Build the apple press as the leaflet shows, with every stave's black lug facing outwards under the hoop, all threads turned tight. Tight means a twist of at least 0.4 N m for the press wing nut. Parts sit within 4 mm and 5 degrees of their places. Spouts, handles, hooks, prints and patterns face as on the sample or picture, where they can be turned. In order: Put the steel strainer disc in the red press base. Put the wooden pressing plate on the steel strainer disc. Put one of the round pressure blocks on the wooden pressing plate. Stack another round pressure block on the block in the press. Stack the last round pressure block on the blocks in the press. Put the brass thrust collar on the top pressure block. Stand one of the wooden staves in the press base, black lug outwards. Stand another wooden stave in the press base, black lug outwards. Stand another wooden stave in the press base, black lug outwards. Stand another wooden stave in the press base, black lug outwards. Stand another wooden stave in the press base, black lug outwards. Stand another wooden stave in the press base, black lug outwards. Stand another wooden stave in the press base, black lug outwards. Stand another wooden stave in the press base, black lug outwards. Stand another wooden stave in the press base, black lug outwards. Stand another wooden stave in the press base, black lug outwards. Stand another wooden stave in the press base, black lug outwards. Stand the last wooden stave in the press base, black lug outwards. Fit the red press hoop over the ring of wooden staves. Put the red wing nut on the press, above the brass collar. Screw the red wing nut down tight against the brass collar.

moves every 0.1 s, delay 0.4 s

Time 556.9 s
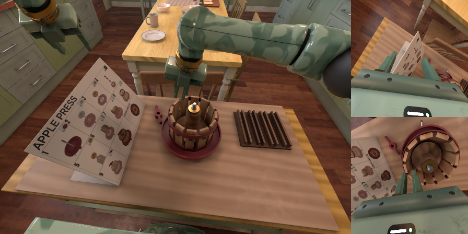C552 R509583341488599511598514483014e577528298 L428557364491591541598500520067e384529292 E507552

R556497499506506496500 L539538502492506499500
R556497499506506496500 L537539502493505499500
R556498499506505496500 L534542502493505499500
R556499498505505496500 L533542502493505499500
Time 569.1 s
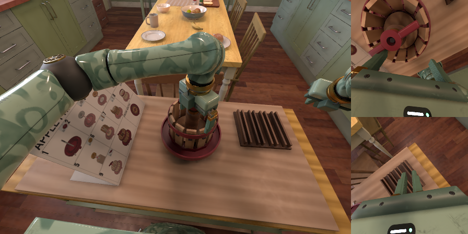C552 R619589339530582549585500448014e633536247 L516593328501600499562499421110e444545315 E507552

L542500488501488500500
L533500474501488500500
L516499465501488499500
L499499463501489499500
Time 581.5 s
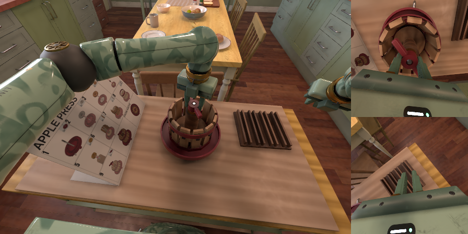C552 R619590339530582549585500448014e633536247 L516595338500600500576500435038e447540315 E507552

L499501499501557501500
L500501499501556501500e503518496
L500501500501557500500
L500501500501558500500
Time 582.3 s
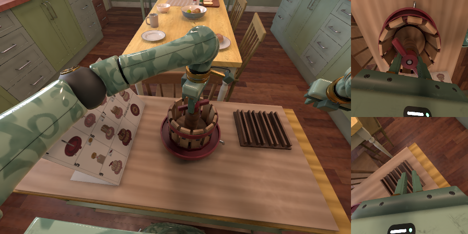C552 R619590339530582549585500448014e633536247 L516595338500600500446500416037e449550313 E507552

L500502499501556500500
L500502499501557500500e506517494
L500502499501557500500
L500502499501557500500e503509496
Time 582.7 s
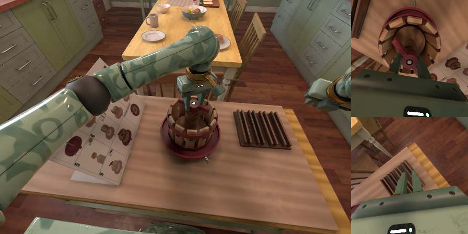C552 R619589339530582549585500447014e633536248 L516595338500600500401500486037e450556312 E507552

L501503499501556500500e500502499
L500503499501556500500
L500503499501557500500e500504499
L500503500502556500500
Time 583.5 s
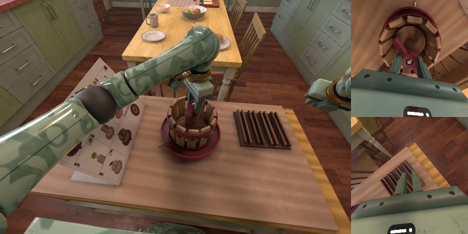C552 R619589339530582549585500448014e633536248 L516595338500600499472501596038e452560310 E507552

L500503500501535500500
L500503499501533500500
L500503499501524500500
hold
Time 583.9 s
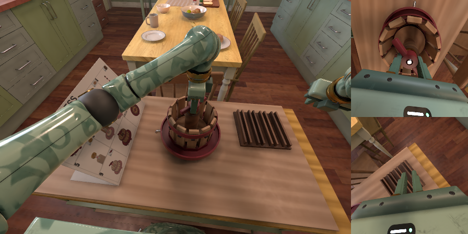C552 R619589339530582549585500448014e633536248 L516595338500600500523500597038e454562309 E507552

hold
hold
L500503499501508500529
hold
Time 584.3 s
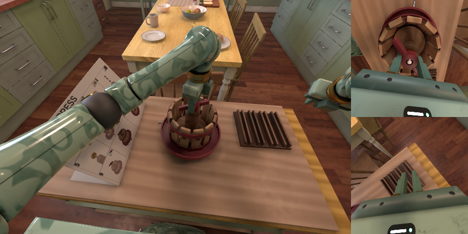C552 R619589339530582549585500447014e633536247 L516595338500600500546500589038e455564308 E507552

hold
hold
L499496499
L499491499
L499484500
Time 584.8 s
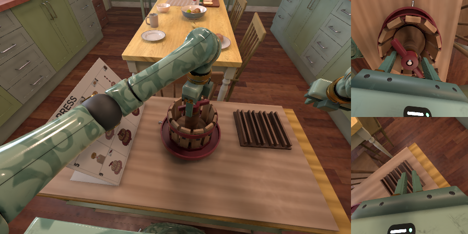C552 R619589339530582549585500448014e633536247 L516596338500600501550500586067e455565307 E507552

L500476500
L497476499
L490483497
L478488495
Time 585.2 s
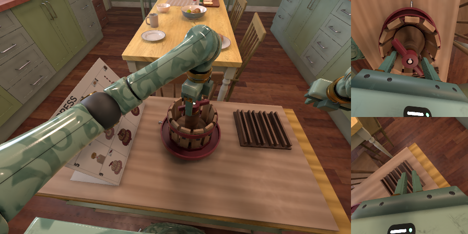C552 R619589339530582549585500447014e633536247 L516592337500600501552499586067e454562309 E507552

L466488493
L457487491
L452486489
L453486489
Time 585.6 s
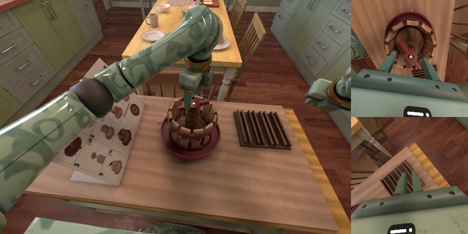C552 R619589339530582549585500448014e633536247 L512585337500600501552499586067e448555312 E507552

L457487490
L466490492
L476493494
L487496497
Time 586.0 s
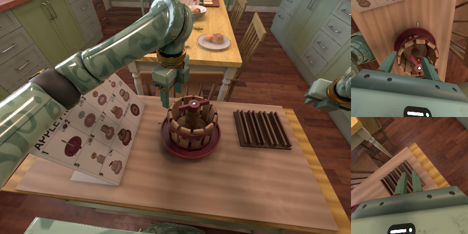C552 R619589339530582549585500448014e633536247 L493579333500600502552498585067e428550313 E507552

L495498499
hold
hold
L500500500500478499500e498497500
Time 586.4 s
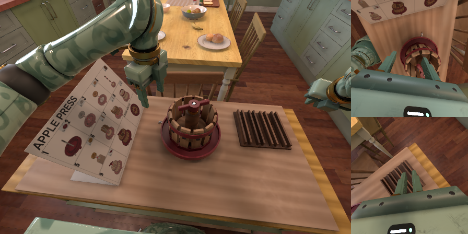C552 R619589339530582549585500448014e633536247 L483576331500600501552499585067e418547311 E507552

L500500500500457499500
L500499499500448499500
L500499499500448499500
L500499500499448499500e495484500
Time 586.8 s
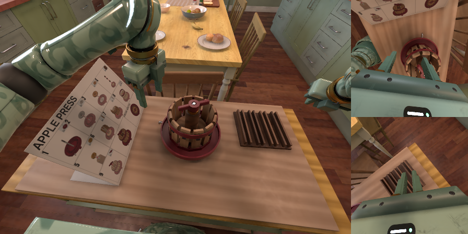C552 R619589339530582549585500447014e633536247 L482576331500600501542499591067e417546311 E507552

L500499500499448499500
L500499499500448500500
L500499499500449500500
L500499500500449499500
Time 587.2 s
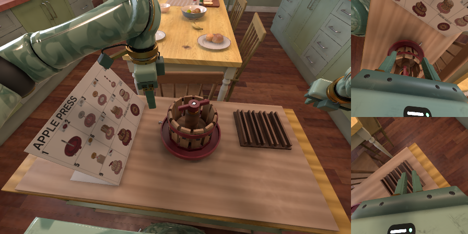C552 R619589339530582549585500447014e633536247 L482576331500600501467499594067e414539311 E507552

L499499500500448499500
L499499499500448499500
L500499499500449499500
L501499500499449499500
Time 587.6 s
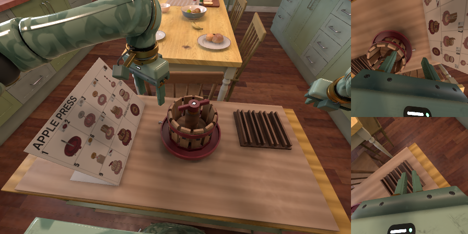C552 R619589339530582549585500447014e633536247 L482576331500600501411500545067e413531311 E507552

L500500500499449500500
L500500499500449500500
L500499499500449499500
L500499499500449499500
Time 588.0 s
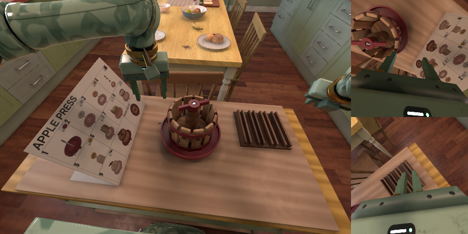C552 R619589339530582549585500447014e633536247 L482576331500600501404501470067e412523310 E507552

L501499500499451499500
L506499501499469500500
L512499502500489500500
L523500504
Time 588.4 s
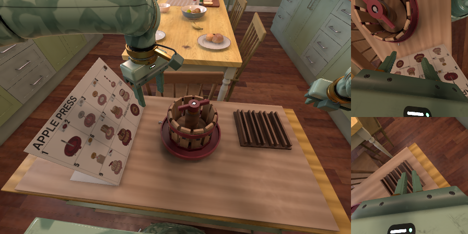C552 R619589339530582549585500447014e633536247 L482576331500600501451501413067e412516309 E507552

L533502507
L542504509
L547506510
L547509510
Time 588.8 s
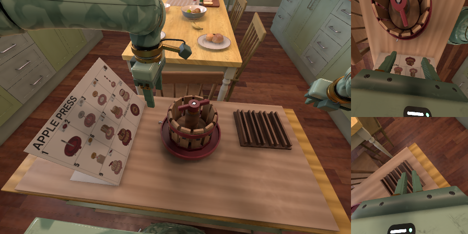C552 R619589339530582549585500447014e633536247 L487576332500600501477501403067e418513310 E507552

L543512509
L533515507
L520516504
L509511502
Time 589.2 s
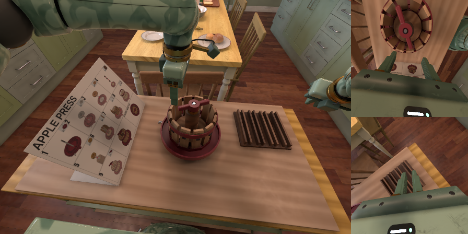C552 R619589339530582549585500447014e633536247 L506579336499600500476500403067e437516313 E507552

L503504500
L500501500
hold
hold
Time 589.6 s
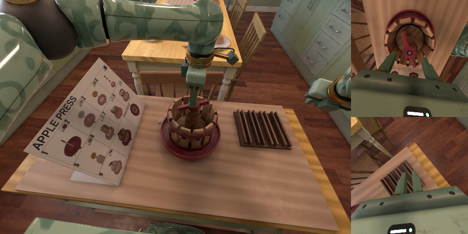C552 R619589339530582549585500447014e633536247 L516585338500600501476501403067e448520314 E507552

hold
L500504499
L500509499
L500517499
L499521500
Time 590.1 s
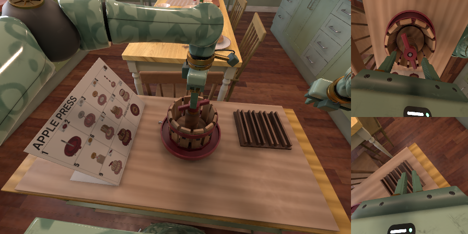C552 R619589339530582549585500447014e633536247 L516585338500600501476501403067e448521314 E507552

L499519499
L499513500
L500506499
hold
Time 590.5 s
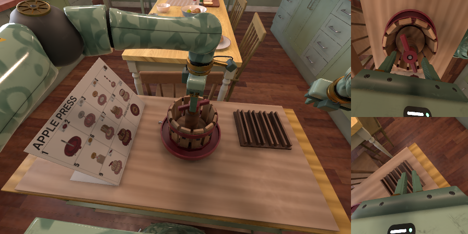C552 R619589339530582549585500447014e633536247 L516590338500600501476501403067e448523314 E507552

hold
L500499500500500500460
L500499500500500500460
L500500499500500500460
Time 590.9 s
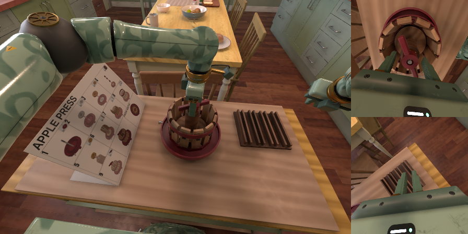C552 R619589339530582549585500447014e633536247 L516595338500600501476501403067e448527315 E507552

L500500501500500500490
L500500501500501500490
L500500501500507500490
L500500501501515500500
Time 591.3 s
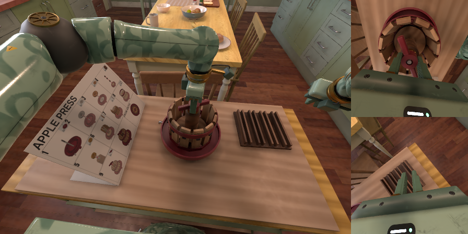C552 R619589339530582549585500447014e633536247 L516595338500600501476501403038e448527315 E507552

L499500501501523500500
L499500501502526501500
L499500501502529501500
L500500501502535500500
L500500500501542500500
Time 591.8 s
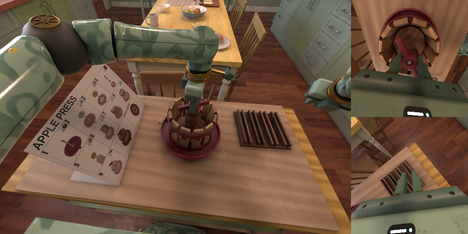C552 R619589339530582549585500448014e633536247 L516595338500600500460500408038e448529315 E507552

L500500499502543500500
L500500499502543500500
L500500499502543500500
L499500500502542500500
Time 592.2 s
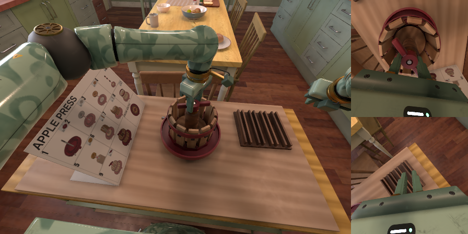C552 R619589339530582549585500448014e633536247 L516595338500600500433500426038e447531315 E507552

L499500500501541500500
L500500501501537500500
L500500500501533500500
L500500499501527500500
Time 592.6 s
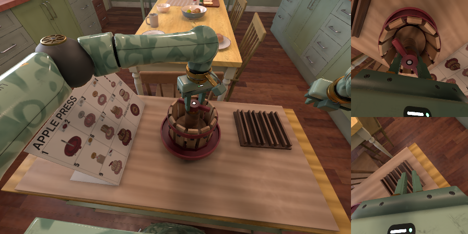C552 R619589339530582549585500448014e633536247 L516595338500600500402500480038e447537315 E507552

L500500499501522500500
L500500499501515500500
hold
hold
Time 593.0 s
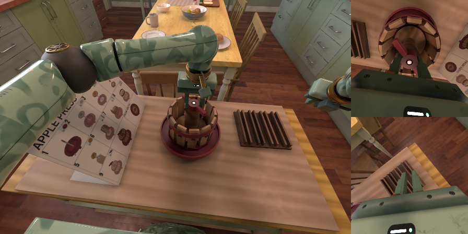C552 R619589339530582549585500447014e633536247 L516595338500600500402500519038e447540315 E507552

hold
L500500500501506500529
hold
hold
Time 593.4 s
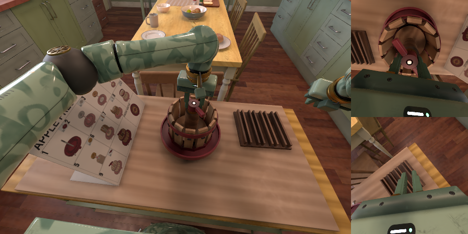C552 R619589339530582549585500447014e633536247 L516595338500600500404500527038e447540315 E507552

hold
L499496499
L499491499
L500483500
L500476500
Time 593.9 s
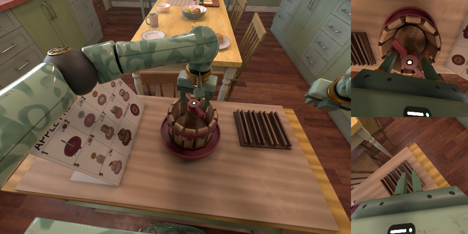C552 R619589339530582549585500447014e633535247 L516595338500600500405500532067e447541315 E507552

L496475499
L489483497
L479488495
L467488492
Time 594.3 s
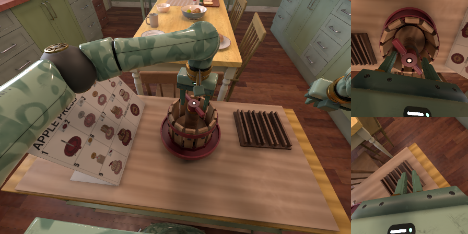C552 R619589339530582549585500447014e633535247 L516590338500600501405500532067e447537315 E507552

L457487490
L452486489500500500500
L453486490
L457488490
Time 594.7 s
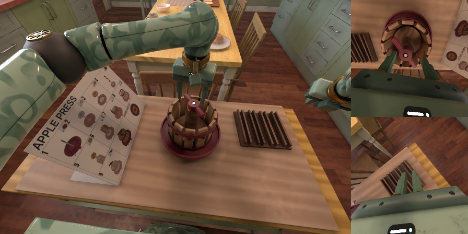C552 R619589339530582549585500448014e633536247 L510583337500600501405500532067e438533315 E507552

L466490492
L477493495
L487496497
L495499498
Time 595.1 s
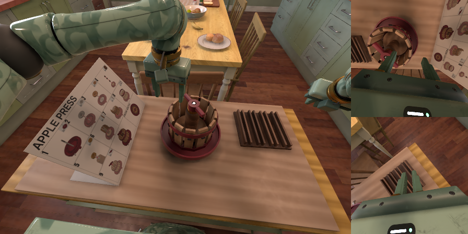C552 R619589339530582549585500448014e633536247 L493578333501600502405500532067e422530314 E507552

L499500499
hold
hold
R500499499500500499540 L500499500500500500540
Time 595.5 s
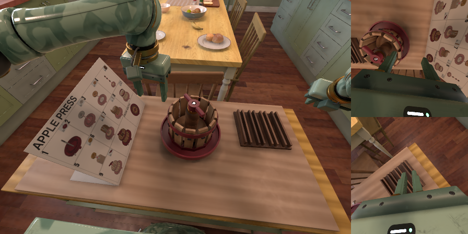C552 R619589339530582549585500448014e633536247 L482575331500600501405500532067e412528311 E507552

R500499499500500499540 L500499500500500500540
R500500500500500500540 L500500499500500500528
R500500500500500500540
R500499499500500500540
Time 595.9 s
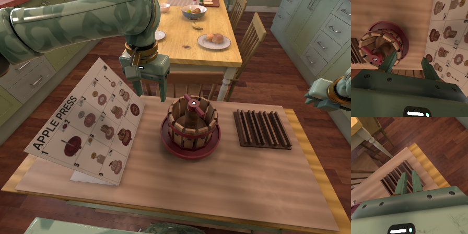C552 R619589339530582549585500447014e633536247 L482575331500600501405500532068e412528310 E507552

R500499499500500500526
hold
hold
hold
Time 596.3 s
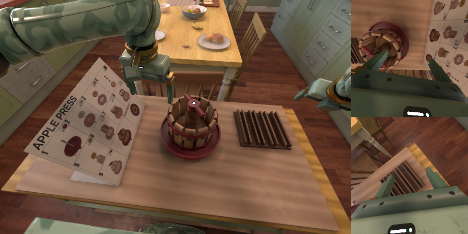C552 R619589339530582548585500448094e633536247 L482575331500600501405500532109e412528310 E507552

hold
hold
hold
hold
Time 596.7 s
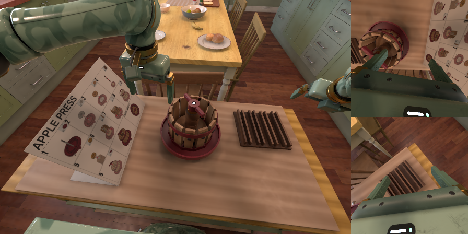C552 R619589339530582548585500448110e633536247 L482575331500600501405500532109e412528310 E507552

hold
hold
hold
hold
